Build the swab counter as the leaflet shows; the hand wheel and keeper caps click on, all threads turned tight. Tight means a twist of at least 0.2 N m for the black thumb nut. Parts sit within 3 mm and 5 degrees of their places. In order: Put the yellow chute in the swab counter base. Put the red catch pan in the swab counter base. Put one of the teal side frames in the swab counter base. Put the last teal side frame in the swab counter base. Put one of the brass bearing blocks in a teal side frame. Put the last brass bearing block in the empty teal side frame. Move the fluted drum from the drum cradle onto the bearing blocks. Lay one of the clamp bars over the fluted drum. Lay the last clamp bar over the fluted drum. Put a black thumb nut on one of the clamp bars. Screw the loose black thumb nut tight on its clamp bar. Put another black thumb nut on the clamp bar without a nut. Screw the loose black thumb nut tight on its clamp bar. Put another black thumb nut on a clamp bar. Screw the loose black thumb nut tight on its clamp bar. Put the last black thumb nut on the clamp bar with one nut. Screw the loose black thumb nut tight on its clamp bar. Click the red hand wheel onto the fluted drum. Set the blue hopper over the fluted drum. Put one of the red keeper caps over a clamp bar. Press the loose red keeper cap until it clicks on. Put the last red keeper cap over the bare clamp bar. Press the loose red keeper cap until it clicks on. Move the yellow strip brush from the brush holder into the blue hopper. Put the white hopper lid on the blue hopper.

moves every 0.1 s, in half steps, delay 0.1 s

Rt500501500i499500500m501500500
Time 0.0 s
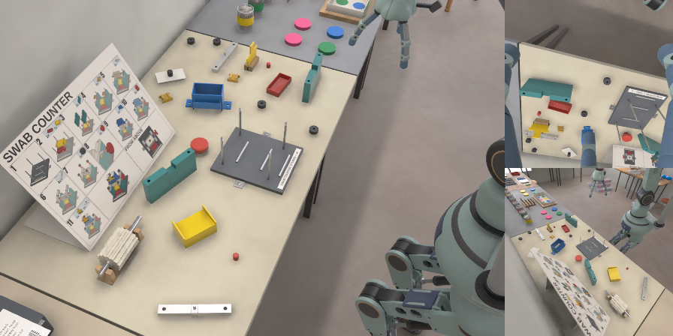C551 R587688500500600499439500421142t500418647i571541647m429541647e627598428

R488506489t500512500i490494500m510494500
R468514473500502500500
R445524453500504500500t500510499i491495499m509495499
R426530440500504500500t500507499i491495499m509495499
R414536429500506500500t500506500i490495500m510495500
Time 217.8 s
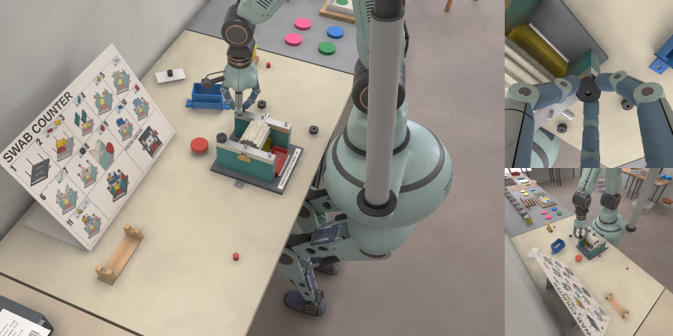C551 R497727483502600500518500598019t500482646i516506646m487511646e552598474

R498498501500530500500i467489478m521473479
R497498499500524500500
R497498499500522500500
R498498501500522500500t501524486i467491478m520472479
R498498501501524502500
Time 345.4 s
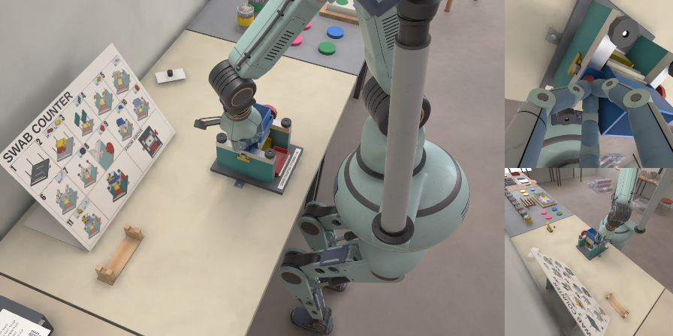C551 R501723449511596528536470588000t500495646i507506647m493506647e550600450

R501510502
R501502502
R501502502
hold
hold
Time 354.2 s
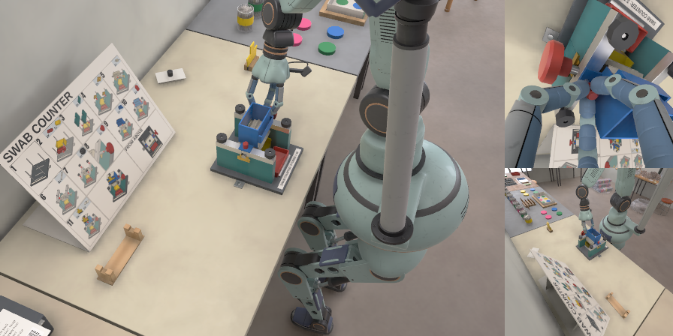C551 R513724478488595471463468413007t500492644i511505645m487506646e562598459

R499502503
R498502501
R499504498
R502506499
R500508500t500505497
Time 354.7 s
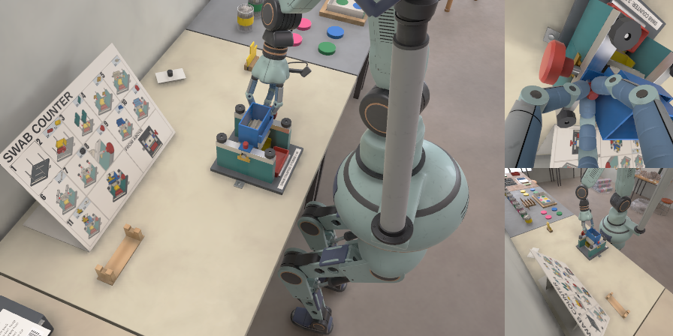C551 R513725478488595471463468413007t500492644i511505646m487505646e561598460

R500508500i482495490m518495490
hold
R500502500t500505498
hold
Rt500504498
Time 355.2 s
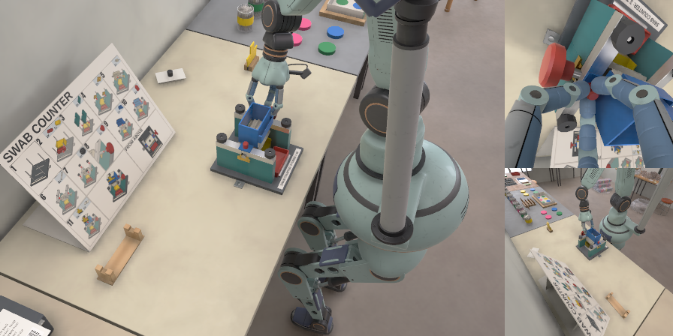C551 R513726478488595471463468413007t500493644i511505646m487506646e560598460

Ri485495492m515495492
Rt500502499i493498497m507498497
Rt500499500i501500500m499500500
Rt500497500i502501500m498501500
Rt500495500i504502500m497502500
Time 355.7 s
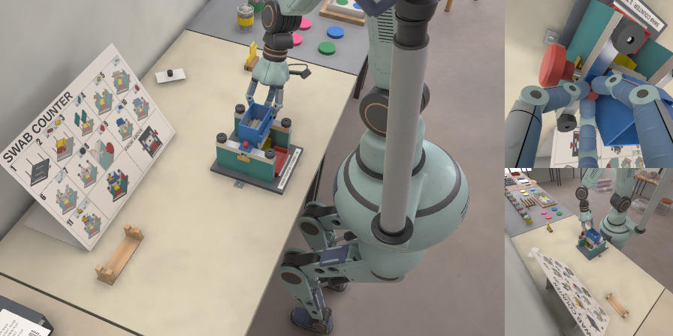C551 R513726478488595471463468413009t500492644i512506646m485506646e560598460

R500500500m497502500
hold
Rt500496501i501502500m500501500
Rt500495502i501502500m501501500
Rt500495502
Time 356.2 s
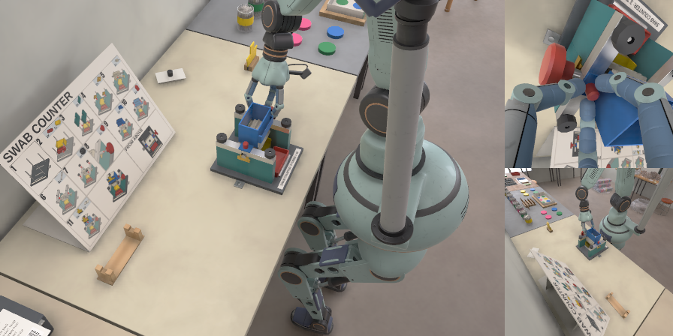C551 R513726478488595471463468413018t500486645i516508646m483508646e560598460

hold
R501498502t500498501
R501496502
R501492502
R501486502i500501501m500501501
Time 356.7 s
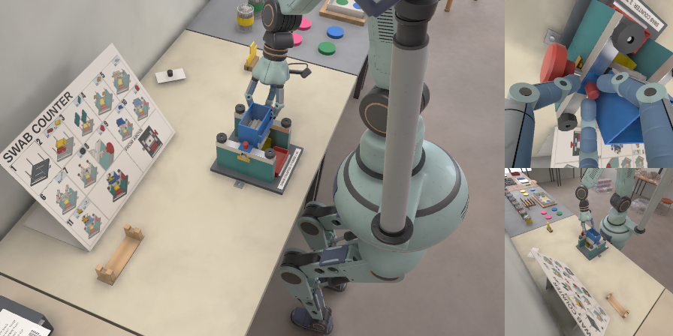C551 R513725478488595471463468413022t500481647i516509646m483509646e561598460

R500480500
R499478498
R497484499
hold
hold
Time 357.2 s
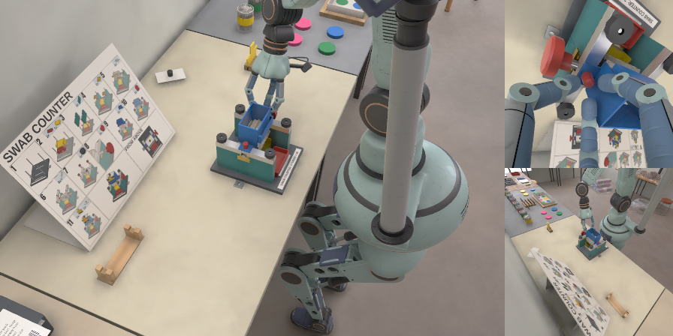C551 R513721478488595471463469412022t500481647i517510647m483510647e564597457

hold
hold
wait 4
Rt500505500i495497500m505497500
hold
Rt500505500i495497500m505497500
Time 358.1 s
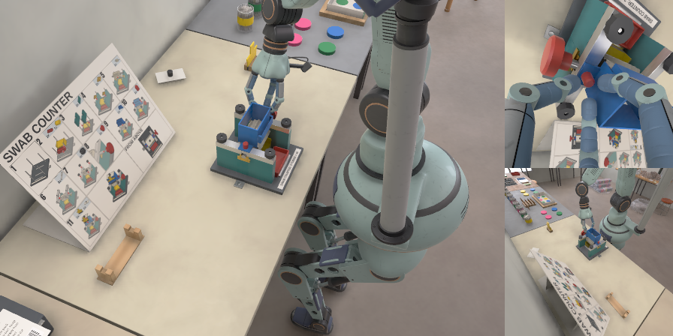C551 R513721478488595471463468413018t500484647i515509647m485509647e564597457

Rt500505500i495497499m505497499
Rt500505500i495497499m505497499
Rt500505500i495497500m505497500
Rt500505500i496497500m504497500
Rt500505500i496497500m504497500
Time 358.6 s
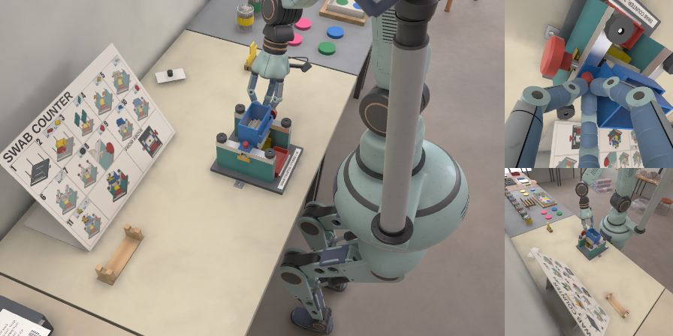C551 R513721478488595471463468412002t500491647i508505647m492505647e564597457

R500502500t500508496i490494494m510494494
R501508497t500508496i489494494m511494494
R501516496t500505498i494496497m506496497
R499522498
R500526500
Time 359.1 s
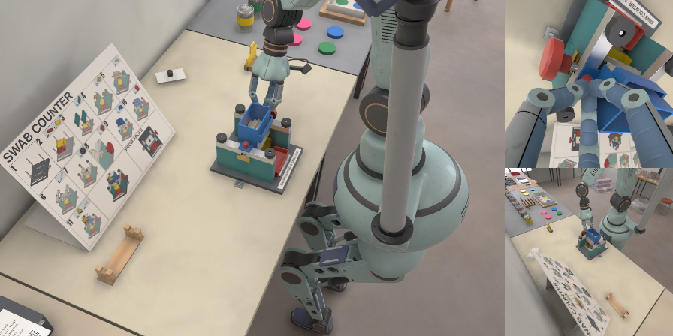C551 R513723478488595471463468412000t500493647i507504647m494504647e562597459

R502530499t500507497i491494495m509494495
R501536497
Rt500505497
R499528496
R499512496
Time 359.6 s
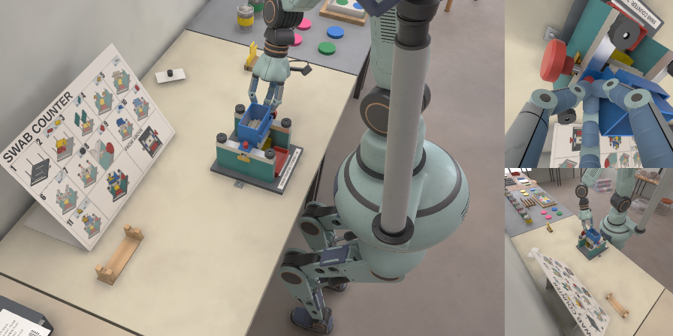C551 R513723478487594470464467413000t500496646i507507647m493507647e562597459

R499500496
hold
R499502498
hold
hold
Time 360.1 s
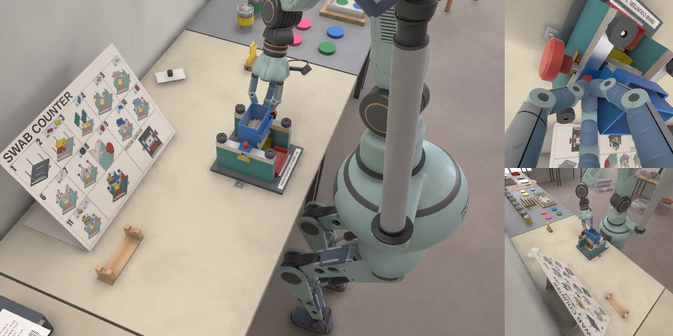C551 R513723478488595471463468413000t500494647i506504647m493504647e563597458

R502480499i492495495
R502456499t500502498i496497497m505497497
R500444500t500497500i501500499m499500499
R500446500t500495499i504502499m496502499
R500466500t500496500
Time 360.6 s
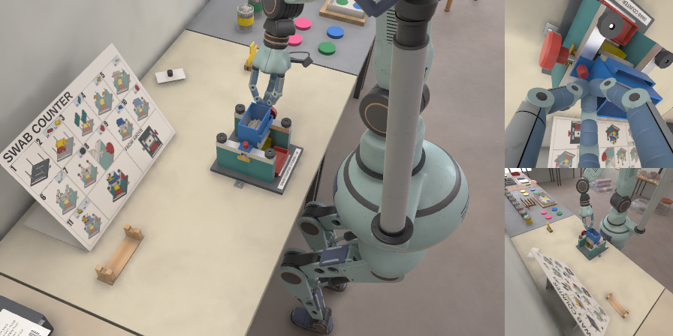C551 R513713478488595471463469412001t500491647i507504647m493504647e570596453

hold
hold
hold
R498502526499508498500t500491500i508505500m492505500
R497502556500520494500
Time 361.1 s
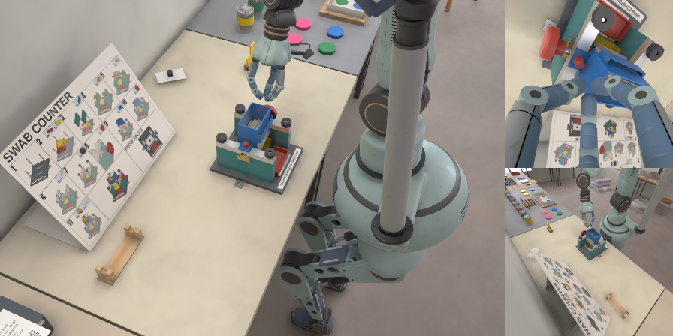C551 R513711478488595471463468413008t500488647i510506646m490506646e569596453

R497506587502534487500
R497512608505546484500t500497500
R493516616506556481500
R490518619506564479500
R485522616508568480500
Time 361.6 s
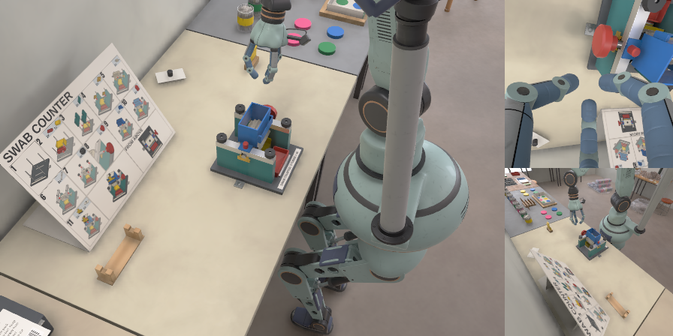C551 R511713505491597478428478435026t500479647i518510646m482511646e558600466

R483526615511572482500
R482530613512572484500
R481534616510572486500
R481534616511570488500
R482534613511566490500
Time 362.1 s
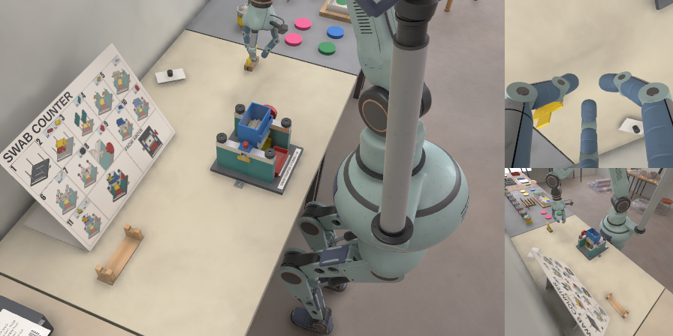C551 R507721537496599490400496494026t500479647i518511646m482511646e546610485

R487532607512556492500
R490530600511548494500
R494526578510534497500
R498520551506522498500
R498512526
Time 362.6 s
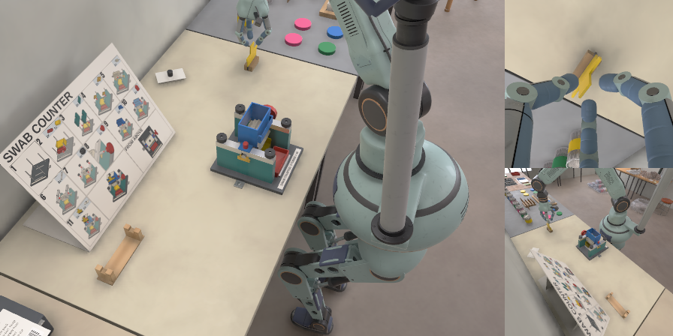C551 R504729562500600498407501536026t500479647i518511646m482511646e541622500

hold
R500500500503500501500
hold
hold
R498516501
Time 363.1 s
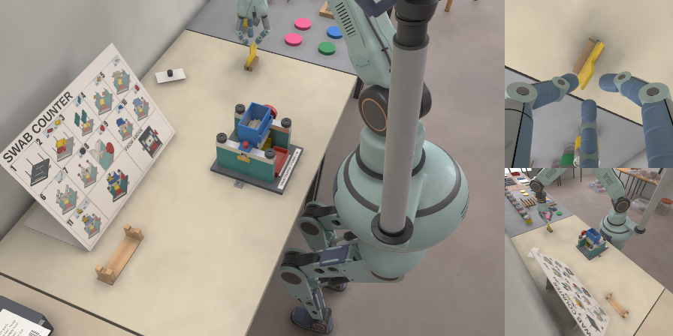C551 R504730564500600500408500539026t500479647i518511646m482511646e541622500

R497532499500498500500
R497532499
R500522500
R500512500
hold
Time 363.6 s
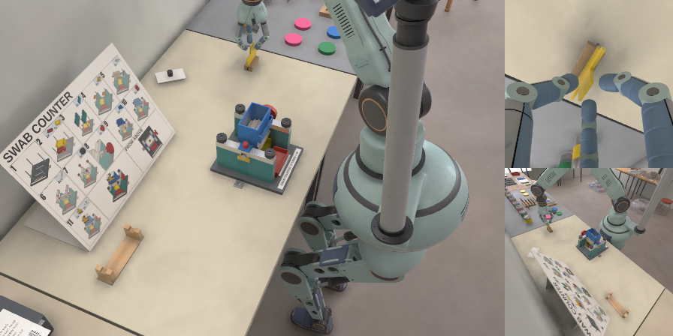C551 R504736564500600500408500538026t500479647i518511646m482511646e539625502

hold
hold
Rt500505500i497498500m504498500
hold
Rt500505500i497498500m504498500
Rt500505500i496498500m504498500
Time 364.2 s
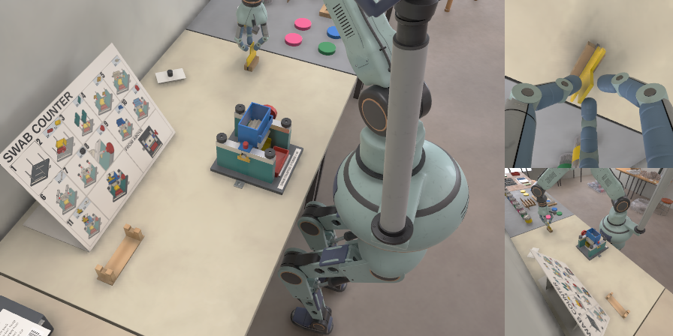C551 R504736564500600500408500538018t500484647i515509646m485509646e539625502

Rt500505500i496498500m504498500
Rt500505500i496498500m504497500
Rt500505500i496498500m504497500
Ri496498500m504497500
Rt500500499i496497500m505497500
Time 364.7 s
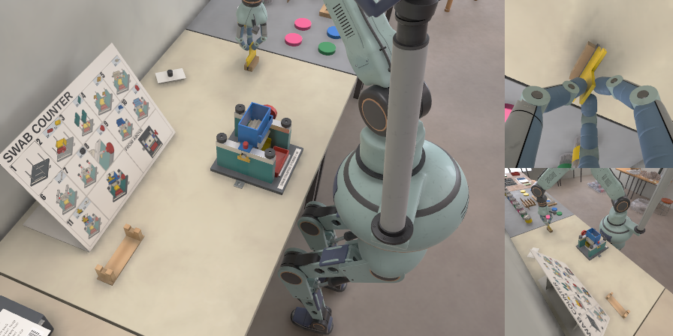C551 R504736564500600500407500538008t500489648i511507647m490507647e539625502

Ri500499500m505496499
Rt500503499i499499499m502498499
Rt500513494i489493493m510493493
Rt500521489i479487485m519488485
Rt500525484i474483478m526483477
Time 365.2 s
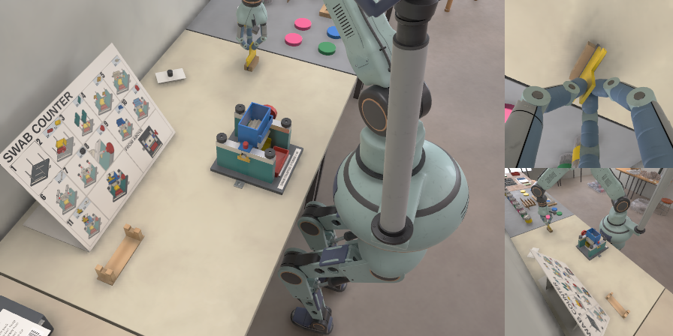C551 R504736564500600500407500538001t500491647i506506645m494505646e539625502

R500486500i477484480m524483478
R500464500i478484481m524483479
R501440491t500523485
R501418479498500501500i476484480m525484478
R505410456
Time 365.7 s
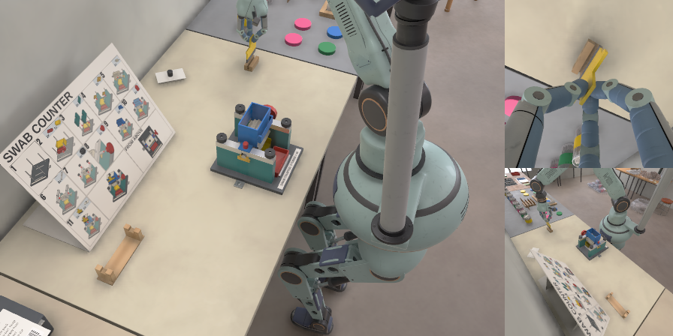C551 R504724562500600499407500538000t500491646i505505645m495505645e542619497

R507420430499500503500
R510434408499500503500
R513450397497500503500
R515458390
R517464389496500501500
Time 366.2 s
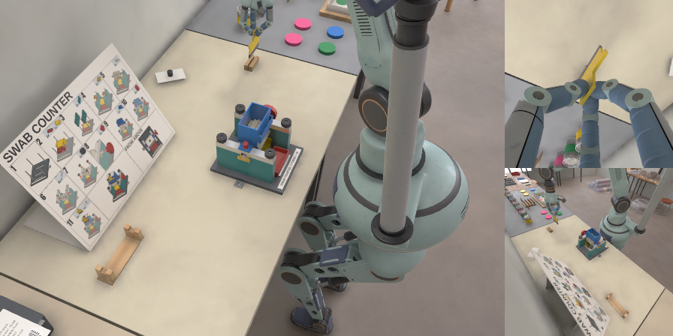C551 R507707537497600499408498538000t500491646i505505645m495505645e552604475

R519464389496500501500
R520460388497500503500
R520458388
R517460389496500501500
R512460387494500502500
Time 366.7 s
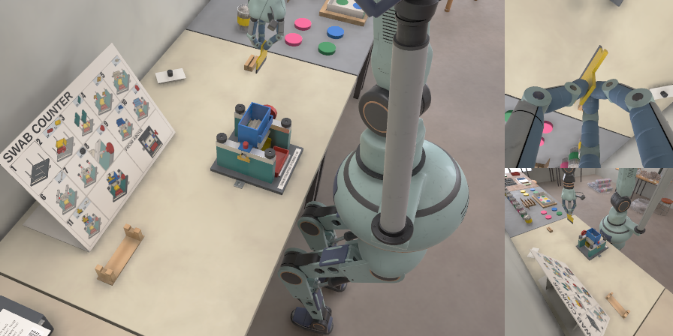C551 R512696507495600497408496538000t500491646i505505645m495505645e569596452

R508462388
R506464389497500503500
R505468387497502503500
R504480389
R503494392496500501500
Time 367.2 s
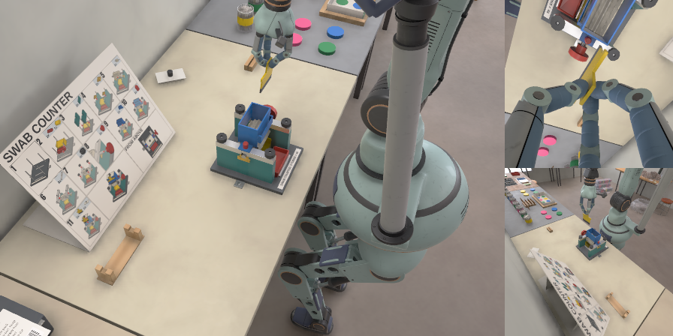C551 R514688476493600497408495539000t500491646i505505645m495505645e591595442

R502514409
R500534437496500501500
R498546461496500501500
R498550482
R500538494
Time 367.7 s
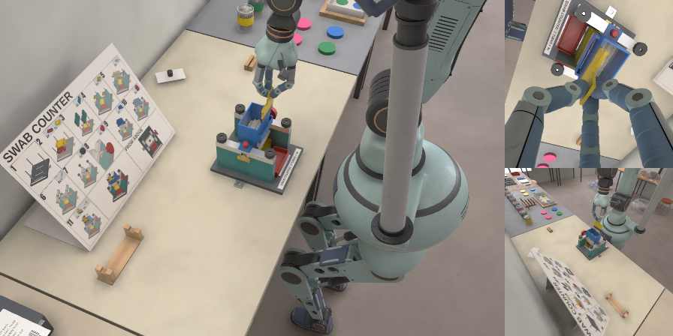C551 R515697461492600495408495539000t500491646i505505645m495505645e596595448

hold
R500502500
hold
hold
R498502501
R496506501497498499500
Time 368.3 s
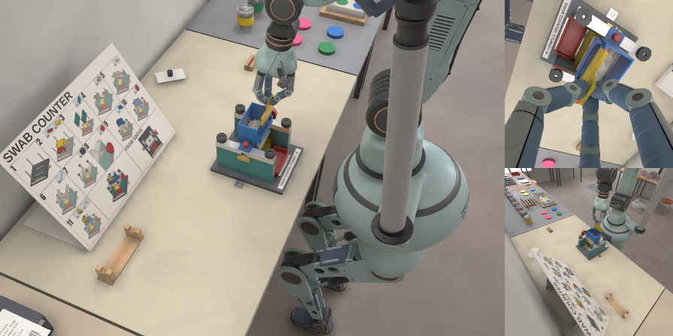C551 R515699461492600494408495539000t500491646i505505645m495505645e594595448

R494510502495498497500
R494510502
R494510502
R496510501
R498510501
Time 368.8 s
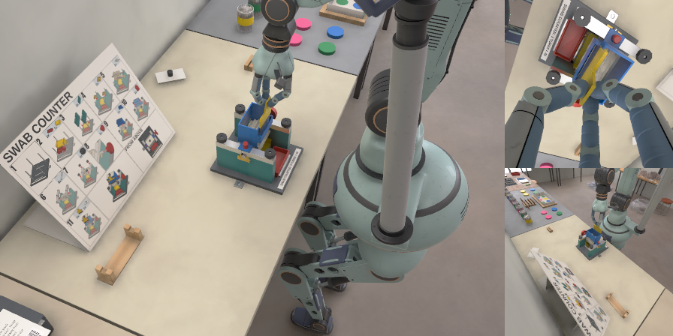C551 R513701461493599492408497538000t500491646i505505645m495505645e590595449

R501508504
R504502507
R502502508502500499500
R501506502
R497510497503500497500
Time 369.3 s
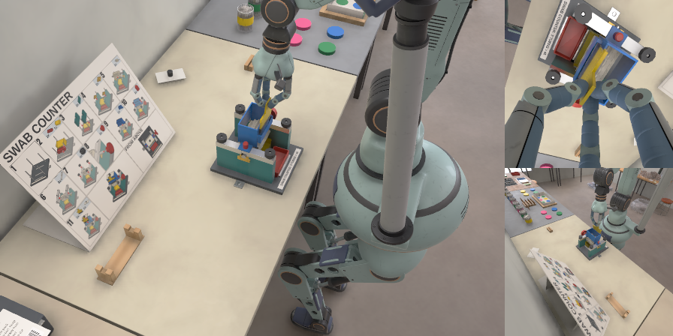C551 R514703462494600493408497538000t500491646i505505645m495505645e589595448

R496510495506500494500
R494506496506500494500
R497502497
hold
hold
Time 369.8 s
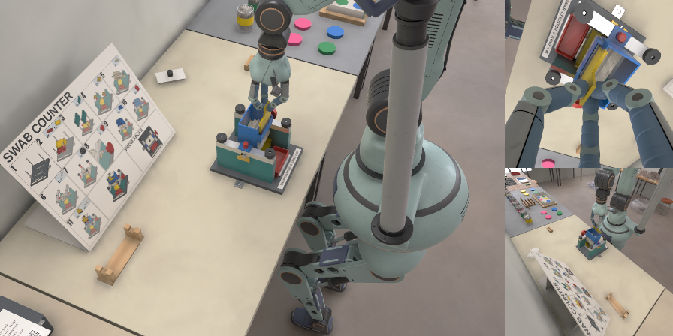C551 R513705462497600496408499538000t500491646i505505645m495505645e586595450

hold
R497510499501500497500
R496520495504500494500
R496524495504500492500
R499524498
